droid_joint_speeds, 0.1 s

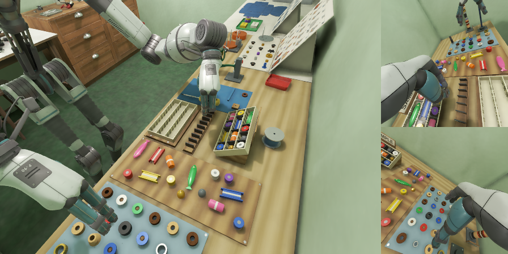R joints 26 34 3 129 30 -93 19, 584 -333 171, 0 0 -100, 100 0 0, 119, tips 21 -14 152, 30 130 154, 6 130 155. L joints 45 25 -18 106 58 -82 -27, 678 109 127, 2 -12 -99, -52 85 -11, 0, tips 22 -43 152, 25 -68 153, 8 -54 91. Torso joints 493. Base. Camera 876 -366 582, -33 60 -73, 89 45 -3

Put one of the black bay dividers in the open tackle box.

[0.00, 0.00, 0.00, 0.00, 0.00, 0.00, 0.00, 0.00, 0.000, 0.000, 0.000, 0.000, 0.000, 0.000, 0.000, 0.000, 0.000, 0.08, -0.13, -0.19, -0.12, 0.19, 0.00, -0.32, 1.00, 0.002, -0.042, -0.013, 0.006, 0.052, -0.013, 0.000, 0.004, -0.019, 0.000, 0.000, 0.000, 0.00]
